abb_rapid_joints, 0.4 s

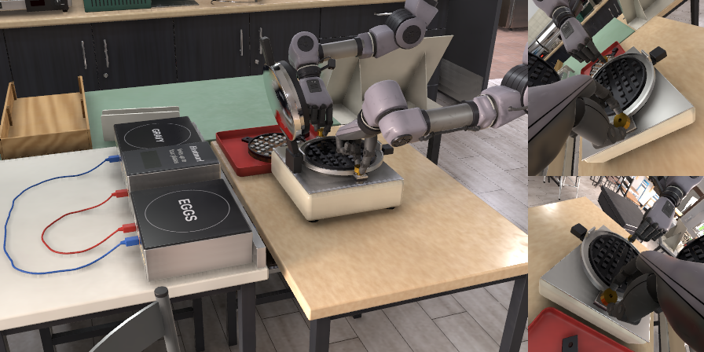R joints 22 8 62 -136 88 82, 487 -138 130, 0 0 -100, -3 100 0, 8, tips 12 31 124, 22 63 125, 5 44 69, -11 40 61, -27 38 56. L joints 17 4 70 -140 84 92, 475 97 130, 0 0 -100, -12 99 0, 9, tips 13 -30 124, 22 -64 125, 5 -44 67, -11 -40 59, -27 -38 55. Torso joints 635. Base. Camera 1026 1271 747, -23 -86 -45, -96 26 0
T_ROB_R: MoveAbsJ [21.8,7.6,61.8,-136.3,88.4,81.8], vmax, fine, tool0;
T_ROB_R: g_MoveTo 7.6;
T_ROB_R: Set_thumb [11.9,31.0,123.5];
T_ROB_R: Set_index [21.9,63.4,124.9];
T_ROB_R: Set_middle [5.0,43.8,68.9];
T_ROB_R: Set_ring [-11.4,40.1,61.0];
T_ROB_R: Set_little [-27.1,37.5,55.7];
T_ROB_L: MoveAbsJ [16.5,3.5,69.9,-139.7,83.5,92.4], vmax, fine, tool0;
T_ROB_L: g_MoveTo 9.0;
T_ROB_L: Set_thumb [13.3,-29.9,124.0];
T_ROB_L: Set_index [22.0,-63.9,125.2];
T_ROB_L: Set_middle [5.0,-43.9,67.0];
T_ROB_L: Set_ring [-11.4,-40.0,59.2];
T_ROB_L: Set_little [-27.1,-37.5,54.5];
Set_torso [634.7];
Set_base [0.0,0.0,0.0];

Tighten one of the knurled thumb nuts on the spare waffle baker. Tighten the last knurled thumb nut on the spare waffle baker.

T_ROB_R: MoveAbsJ [5.4,7.1,86.5,-148.8,63.6,137.1], vmax, fine, tool0;
T_ROB_R: g_MoveTo 0.0;
T_ROB_R: Set_thumb [18.5,50.7,117.1];
T_ROB_R: Set_index [20.5,44.6,117.5];
T_ROB_R: Set_middle [5.0,43.9,64.3];
T_ROB_R: Set_ring [-11.4,40.6,57.8];
T_ROB_R: Set_little [-27.1,38.0,53.5];
T_ROB_L: MoveAbsJ [33.3,-0.7,45.5,-153.8,104.8,47.0], vmax, fine, tool0;
T_ROB_L: g_MoveTo 0.0;
T_ROB_L: Set_thumb [18.4,-47.7,118.6];
T_ROB_L: Set_index [21.0,-46.3,118.8];
T_ROB_L: Set_middle [5.0,-44.9,62.6];
T_ROB_L: Set_ring [-11.5,-41.3,56.6];
T_ROB_L: Set_little [-27.1,-38.6,52.2];
